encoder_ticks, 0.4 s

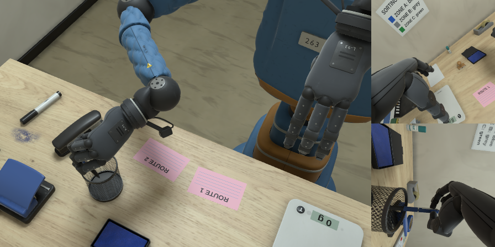R joints 66 49 -68 101 -2 -79 24, 647 -395 1064, 35 -80 -49, 93 26 25, 0, tips 17 33 107, 25 54 109, 6 44 68, -13 41 61. L joints 118 14 -81 94 78 -97 78, 498 0 1255, 0 0 -100, -100 0 0, 96, tips 17 13 122, 29 -106 123, 6 -107 125, -18 -107 121. Torso joints 393. Camera 905 -9 1711, -54 -27 -80, -45 89 0
2804,2610,1272,3199,2022,1152,2323,0,17,33,107,25,54,109,6,44,68,-13,41,61,3396,2210,1128,3116,2937,947,2936,96,17,13,122,29,-106,123,6,-107,125,-18,-107,121,393

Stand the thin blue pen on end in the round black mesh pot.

2769,2603,1246,3167,1981,1184,2381,0,18,36,107,25,51,108,6,44,68,-13,41,61,3396,2210,1128,3116,2937,947,2936,96,17,13,122,29,-106,123,6,-107,125,-18,-107,121,393
